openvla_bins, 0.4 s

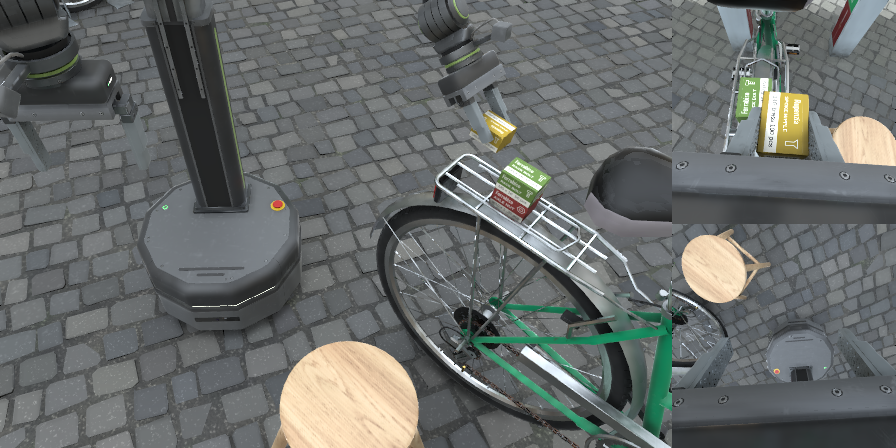R -295 -80 620, 0 65 76, -100 2 -2, 110. L 276 -165 893, 48 85 21, -72 52 -46, 44. Camera 1508, 0 -66 -75

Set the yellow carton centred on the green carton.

128 128 128 128 128 128 255 163 133 147 129 120 122 98
